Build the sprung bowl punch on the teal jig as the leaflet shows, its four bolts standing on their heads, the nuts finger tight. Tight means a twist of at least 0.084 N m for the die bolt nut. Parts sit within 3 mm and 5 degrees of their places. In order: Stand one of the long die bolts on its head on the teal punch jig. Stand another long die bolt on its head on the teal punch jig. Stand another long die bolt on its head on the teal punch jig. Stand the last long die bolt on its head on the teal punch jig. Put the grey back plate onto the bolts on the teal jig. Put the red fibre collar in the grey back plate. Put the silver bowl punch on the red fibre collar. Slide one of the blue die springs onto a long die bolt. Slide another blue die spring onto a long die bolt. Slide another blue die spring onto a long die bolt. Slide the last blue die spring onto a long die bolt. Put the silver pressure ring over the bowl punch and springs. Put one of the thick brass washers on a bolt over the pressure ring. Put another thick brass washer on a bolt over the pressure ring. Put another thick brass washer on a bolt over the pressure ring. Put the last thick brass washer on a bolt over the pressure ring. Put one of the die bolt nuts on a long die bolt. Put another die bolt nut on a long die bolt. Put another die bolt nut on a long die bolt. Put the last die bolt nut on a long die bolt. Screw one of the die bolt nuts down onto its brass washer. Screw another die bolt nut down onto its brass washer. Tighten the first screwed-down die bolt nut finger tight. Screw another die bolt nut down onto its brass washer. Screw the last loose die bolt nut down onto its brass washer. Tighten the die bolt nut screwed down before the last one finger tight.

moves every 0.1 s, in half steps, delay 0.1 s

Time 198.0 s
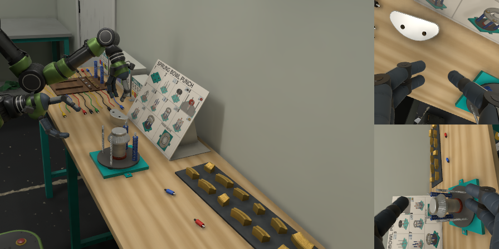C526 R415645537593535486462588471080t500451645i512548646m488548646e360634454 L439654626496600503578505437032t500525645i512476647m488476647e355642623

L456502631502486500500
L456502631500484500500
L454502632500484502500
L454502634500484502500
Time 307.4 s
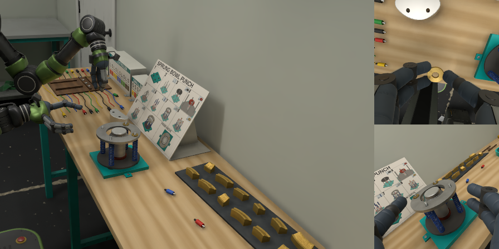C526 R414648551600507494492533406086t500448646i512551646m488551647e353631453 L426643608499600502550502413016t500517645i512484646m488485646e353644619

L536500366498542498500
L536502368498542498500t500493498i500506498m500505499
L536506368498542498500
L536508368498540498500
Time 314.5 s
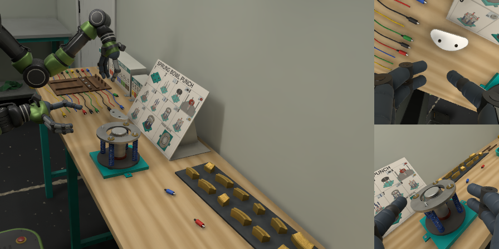C526 R414648551600507494492533406086t500448646i512551646m488551647e353631453 L427642648496600500579503439028t500523646i512478647m488478646e353641636

L454516634500462500500
L452518634500462500500
L450520632502462500500
L450522632502462500500
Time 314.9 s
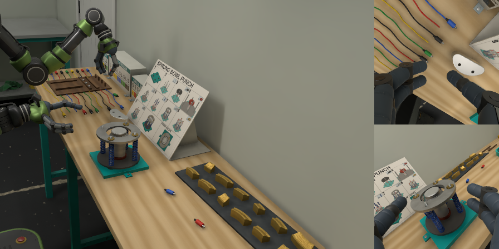C526 R414648551600507494492533406086t500448646i512551646m488551647e353631453 L419645671496600499591503458028t500523646i512478647m488478646e348642644

L447524631502464502500
L447526629502464500500
L445528627502464500500
L445530627502462500500
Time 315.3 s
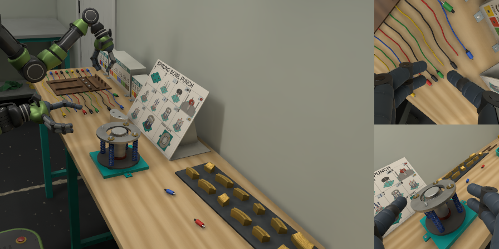C526 R414648551600507494492533406086t500448646i512551646m488551647e353631453 L411650693496600499598503479028t500523646i512478647m488478646e342642651

L443532628502462500500
L442534626502464500500
L442538624502464500500
L439540620502464500500
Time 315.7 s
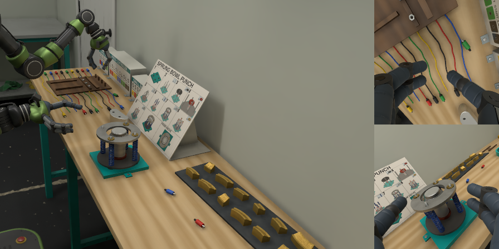C526 R414648551600507494493533406086t500448646i512551646m488551647e353631453 L401656715497600498600503501028t500523646i512478647m488478646e337641658

L439542620502464500500
L437542618504464499500
L437546618504464499500
L437550616504464497500
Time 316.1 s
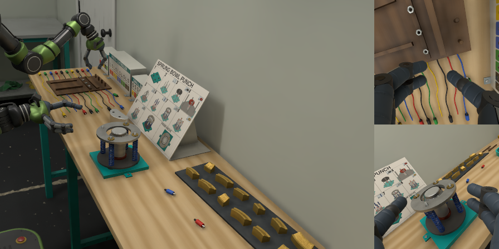C526 R414648551600507494493533406086t500448646i512551646m488551647e353631453 L391663736497600498597503522028t500523646i512478647m488478646e333639665

L436552614504464497500
L438554612502464498500
L443558607502466500500
L450562598504468499500
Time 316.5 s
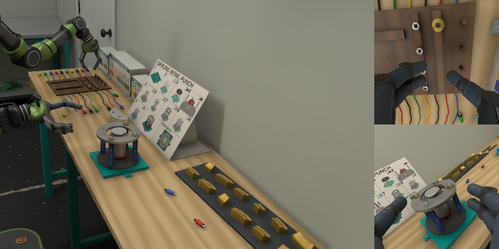C526 R414648551600507494493533406086t500448646i512551646m488551647e353631453 L381673756498600498591502542028t500523646i512478647m488478646e330634673

L464560573504476499500
L478552546504484499500
L492532522
L497514507
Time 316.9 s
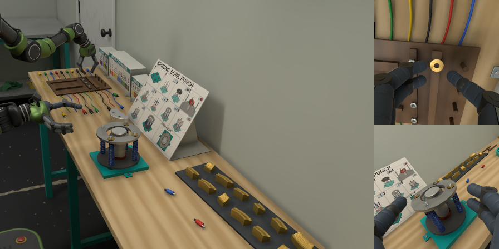C526 R414648551600507494492532406086t500448646i512551646m488551647e353631453 L376682766499600499585502552028t500523646i512478647m488478646e328631678

hold
hold
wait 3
L501498496
hold
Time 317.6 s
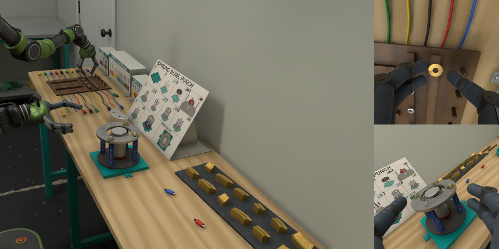C526 R414648551600507494492533406086t500448646i512551646m488551647e353631453 L376683766499600500585501553028t500523646i512478647m488478646e328631678

L501496496
hold
hold
L500498498
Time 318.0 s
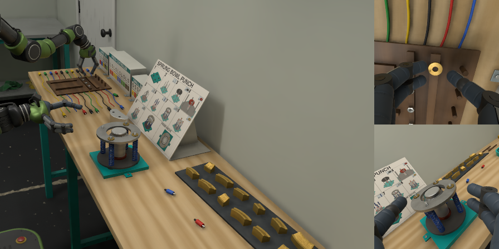C526 R414648551600507494492533406086t500448646i512551646m488551647e353631453 L377683766499600500585501553028t500523646i512478647m488478646e329631678

hold
L500500498
L497512496
L497526494
L497532494
L497528496
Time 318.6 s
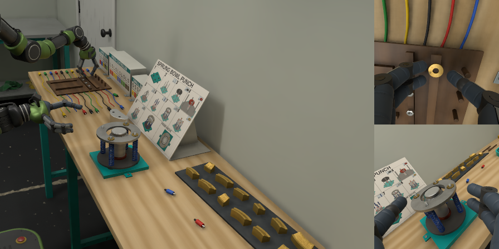C526 R414648551600507494492533406086t500448646i512551646m488551647e353631453 L376686766499600499585501553028t500523646i512478647m488478646e328632677

L498518498
hold
hold
L498504498498500500500
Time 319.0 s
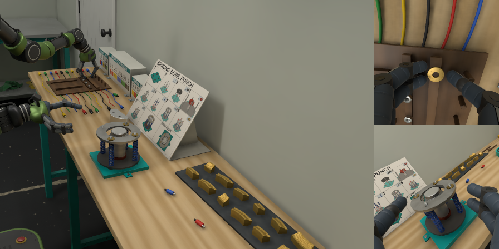C526 R414648551600507494492533406086t500448646i512551646m488551647e353631453 L376688766499600500585501553027t500523645i512478647m488478646e328632677

hold
hold
hold
Lt500496500i500505500m500505500
hold
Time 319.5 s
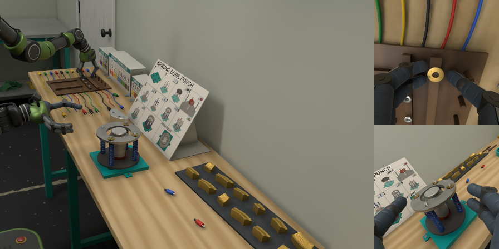C526 R414648551600507494492533406086t500448646i512551646m488551647e353631453 L377688766499600499585501552027t500523645i512478647m488478646e328631677

Lt500496500i500505500
Lt500498500i500501500m500501500
Lt500498499i500503499m500502499
Lt500495498i500505498m500504498
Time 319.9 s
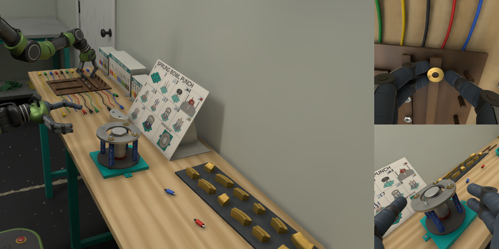C526 R414648551600507494492533406086t500448646i512551646m488551647e353631453 L376688766499600499585501553020t500519645i512482647m488482646e328631677

Lt500493498i500506498m500506498
Lt500494498
Li500506499m500505499
Lm500505499
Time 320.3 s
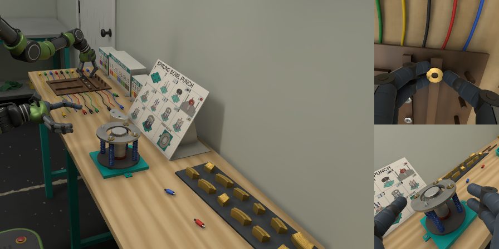C526 R414648551600507494492533406086t500448646i512551646m488551647e353631453 L376688766499600499585501553016t500517644i512483646m488484646e328631677

hold
Lt500495499
hold
hold
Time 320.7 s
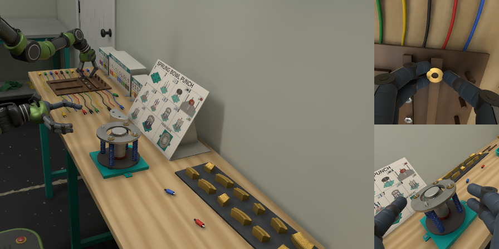C526 R414648551600507494492533406086t500448646i512551646m488551647e353631453 L376688766499600499585502553016t500517644i512483646m488484646e328631677

L500478498
L501452492500502500500
L510428464500510500500t500494498i500507498m500506498
L518420430500518498500
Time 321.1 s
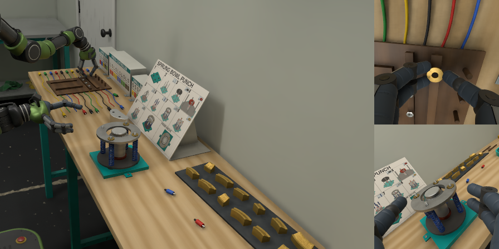C526 R414648551600507494492532406086t500448646i512551646m488551647e353631453 L377682764499600499586502551016t500517644i512484646m488484646e328632676

L527424398500526498500
L533430383498530498500
L535438374498532500500
L537442372498534500500
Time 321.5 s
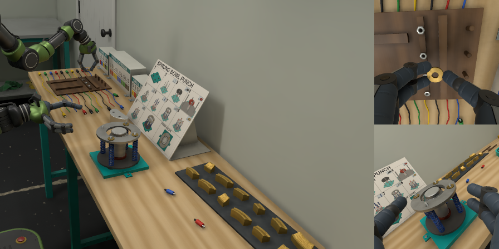C526 R414647551600507494492533406086t500448646i512551646m488551647e353631453 L382670746499600499593501537015t500517644i512484646m488484646e328640667

L537446372498534500500
L535448372498534500500
L534450370496534501500
L536452370496536501500
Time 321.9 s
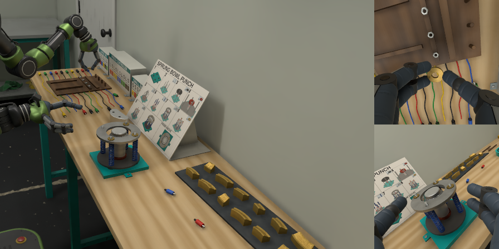C526 R414648551600507494492533406086t500448646i512551646m488551647e353631453 L388662725499600499598501518015t500517644i512484646m488484646e329645658

L538456370496536499500
L538458368498536498500
L538460368498536500500
L536462366498536500500
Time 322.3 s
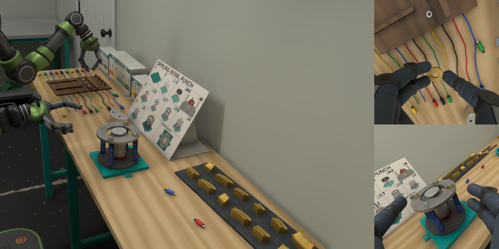C526 R414648551600507494492533406086t500448646i512551646m488551647e353631453 L395654703499600499600501497015t500517644i512484646m488484646e331647650

L538466366498536500500
L536468366498536500500
L538470366498538500500
L538472366498538500500
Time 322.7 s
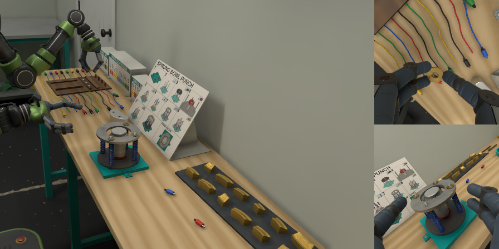C526 R414648551600507494492533406086t500448646i512551646m488551647e353631453 L401649680499600499597501475015t500517644i512484646m488484646e335649643

L538476366498538498500
L536478366498536498500
L536480366498536498500
L536482366498538500500
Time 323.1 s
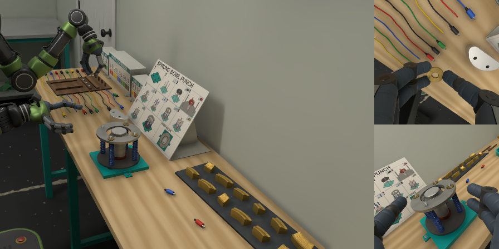C526 R414648551600507494492533406086t500448646i512551646m488551647e353631453 L408645657499600499589501455015t500517644i512484646m488484646e339649636

L538486366498538500500
L537488364498538500500
L537492364498538498500
L535494364500538498500
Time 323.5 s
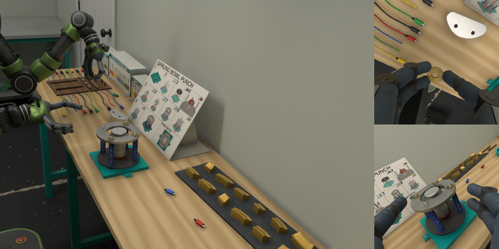C526 R414648551600507494492533406086t500448646i512551646m488551647e353631453 L415643633498600499577501436015t500517644i512484646m488484646e344648628

L536496366500538498500
L536500366500538500500
L536502366500538498500
L535504364500538498500
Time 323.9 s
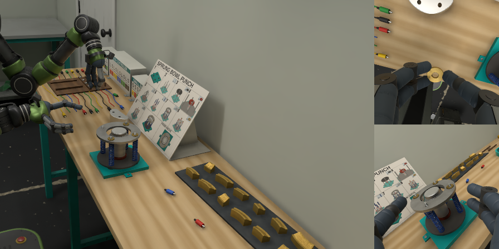C526 R414648551600507494492533406086t500448646i512551646m488551647e353631453 L421643610498600500560501420015t500517644i512484646m488484646e349646620

L535508364500538498500
L535510364500538498500
L534514366500538498500
L534516368498538498500
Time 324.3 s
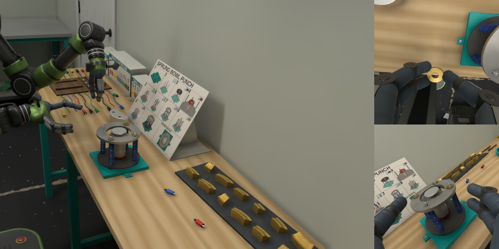C526 R414648551600507494492533406086t500448646i512551646m488551647e353631453 L428645587499600501541501409015t500517644i512484646m488484646e354643610

L533520373498536498500
L532522379500534498500
L523524401500528498500
L516520428500520498500
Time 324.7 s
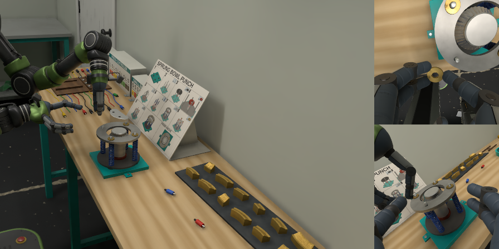C526 R414648551600507494492533406086t500448646i512551646m488551647e353631453 L434649566499600501521502402015t500517644i512484646m488484646e359638601

L507514460500512498500
hold
hold
hold
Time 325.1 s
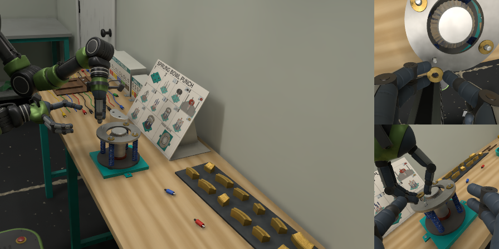C526 R414648551600507494492533406086t500448646i512551646m488551647e353631453 L435651561500600502516502401015t500517644i512484646m488484646e360637599

hold
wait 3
L497498505
hold
hold
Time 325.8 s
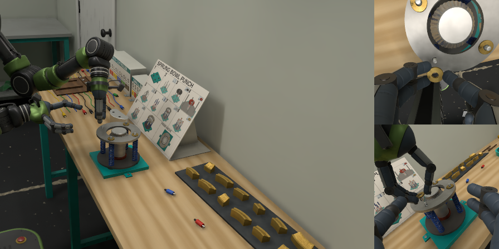C526 R414648551600507494492533406086t500448646i512551646m488551647e353631453 L435651561500600501516501401015t500517644i512484646m488484646e360637599

hold
L496498501
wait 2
L502516502
L509532505
L511540504
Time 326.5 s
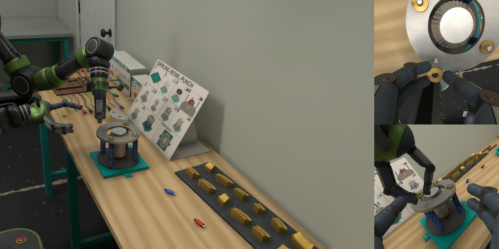C526 R414648551600507494492533406086t500448646i512551646m488551647e353631453 L435652561500600501516501401015t500517644i512484646m488484646e360637600

L509534503
L502524502
L498516500
L496508501
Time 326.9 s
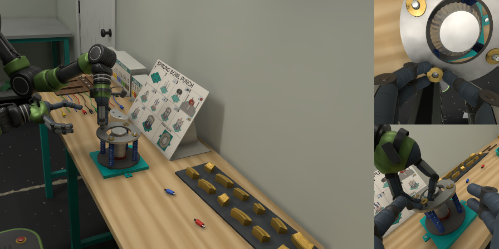C526 R414648551600507494492533406086t500448646i512551646m488551647e353631453 L437658562500600501516501401015t500517644i512484646m488484646e359638600

hold
hold
Lt500495498i500505498m500504499
Lt500498500i500502500m500501500
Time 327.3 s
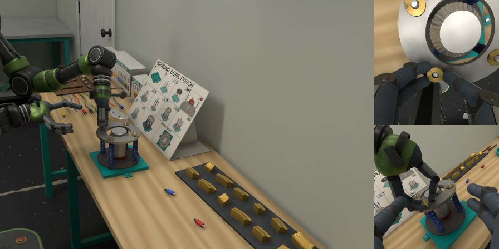C526 R414648551600507494492533406086t500448646i512551646m488551647e353631453 L437658562500600501516501401015t500517644i512484646m488484646e359638600

Lt500501500i500499500m500499500
Lt500502500i500498500m500498500
Lt500504500i500496500m500497500
Lt500505500i500495500m500496500
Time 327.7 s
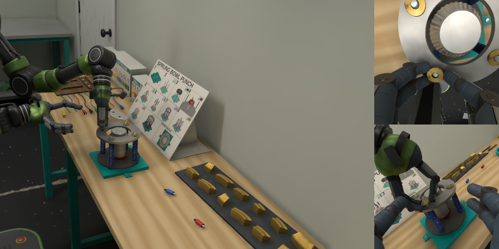C526 R414648551600507494492533406086t500448646i512551646m488551647e353631453 L437658562500600501516501401019t500518644i512483646m488483646e359638600

Lt500507501i500493500m500494500
Lt500507502i500493501m500493501
Lt500507502i500494501m500493501
Lt500507502i500496501m500498501
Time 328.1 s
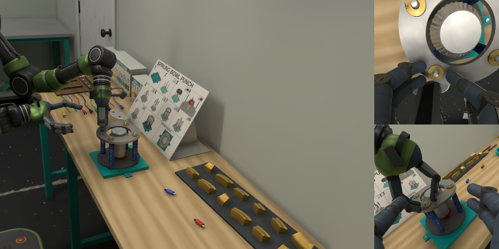C526 R414648551600507494492533406086t500448646i512551646m488551647e353631453 L437658562500600501516501401030t500523645i512476646m488476647e359638600

Lt500507501
L498504500
Lt500506501
Lt500504501
Lt500497500i500503499m500503499
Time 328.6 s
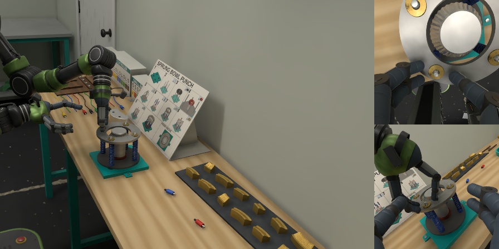C526 R414648551600507494492533406086t500448646i512551646m488551647e353631453 L437658562500600501516501401034t500526645i512475647m488476647e359638600

R496500503498498498500 L496496501t500493498i500506498m500506498
R491500508491494493500 L498480500t500491498i500507498m500507498
R486502513484490489500 L498458500
R479506518475484482500 L498436500t500504501i500497501m500496501
R473512523470480479500 L496434501t500506502
